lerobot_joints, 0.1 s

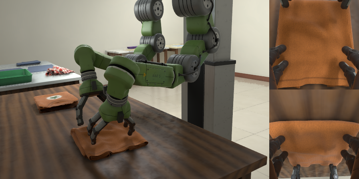R joints -30 -7 54 64 158 125 -15, 439 111 834, -5 39 -92, -99 -12 0, 115, tips 19 -65 147, 18 65 147, -18 65 147, -18 -65 147. L joints 28 -29 77 55 89 -146 46, 423 247 828, 5 -50 -86, -99 -11 0, 110, tips 18 63 146, 18 -63 146, -18 -63 146, -18 63 147. Torso joints 661. Base. Camera 592 994 1156, -32 -92 -24, -94 34 -5
{"right_j1.pos": -29.5, "right_j2.pos": -7.3, "right_j3.pos": 54.0, "right_j4.pos": 64.1, "right_j5.pos": 157.8, "right_j6.pos": 125.1, "right_j7.pos": -15.3, "right_grip.pos": 91, "right_thumb_x.pos": 18.5, "right_thumb_y.pos": -65.4, "right_thumb_z.pos": 146.9, "right_index_x.pos": 18.4, "right_index_y.pos": 65.2, "right_index_z.pos": 146.6, "right_middle_x.pos": -18.4, "right_middle_y.pos": 65.4, "right_middle_z.pos": 146.8, "right_ring_x.pos": -18.4, "right_ring_y.pos": -65.5, "right_ring_z.pos": 146.7, "left_j1.pos": 28.0, "left_j2.pos": -29.5, "left_j3.pos": 77.1, "left_j4.pos": 55.1, "left_j5.pos": 89.0, "left_j6.pos": -146.1, "left_j7.pos": 46.2, "left_grip.pos": 87, "left_thumb_x.pos": 18.4, "left_thumb_y.pos": 62.7, "left_thumb_z.pos": 146.4, "left_index_x.pos": 18.4, "left_index_y.pos": -63.3, "left_index_z.pos": 146.3, "left_middle_x.pos": -18.4, "left_middle_y.pos": -63.2, "left_middle_z.pos": 146.4, "left_ring_x.pos": -18.4, "left_ring_y.pos": 62.8, "left_ring_z.pos": 146.8, "t1.pos": 661.2, "forward.pos": 0.0, "left.pos": 0.0, "turn_left.pos": 0.0}

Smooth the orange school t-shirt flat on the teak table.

{"right_j1.pos": -29.6, "right_j2.pos": -7.2, "right_j3.pos": 52.9, "right_j4.pos": 64.1, "right_j5.pos": 158.5, "right_j6.pos": 123.6, "right_j7.pos": -14.4, "right_grip.pos": 91, "right_thumb_x.pos": 18.5, "right_thumb_y.pos": -65.7, "right_thumb_z.pos": 146.9, "right_index_x.pos": 18.4, "right_index_y.pos": 65.6, "right_index_z.pos": 146.5, "right_middle_x.pos": -18.4, "right_middle_y.pos": 65.8, "right_middle_z.pos": 146.7, "right_ring_x.pos": -18.4, "right_ring_y.pos": -65.7, "right_ring_z.pos": 146.6, "left_j1.pos": 28.1, "left_j2.pos": -29.1, "left_j3.pos": 76.0, "left_j4.pos": 55.4, "left_j5.pos": 88.2, "left_j6.pos": -145.3, "left_j7.pos": 45.3, "left_grip.pos": 87, "left_thumb_x.pos": 18.3, "left_thumb_y.pos": 62.8, "left_thumb_z.pos": 146.4, "left_index_x.pos": 18.4, "left_index_y.pos": -63.2, "left_index_z.pos": 146.4, "left_middle_x.pos": -18.4, "left_middle_y.pos": -63.3, "left_middle_z.pos": 146.3, "left_ring_x.pos": -18.4, "left_ring_y.pos": 62.7, "left_ring_z.pos": 146.9, "t1.pos": 661.2, "forward.pos": 0.0, "left.pos": 0.1, "turn_left.pos": 0.0}
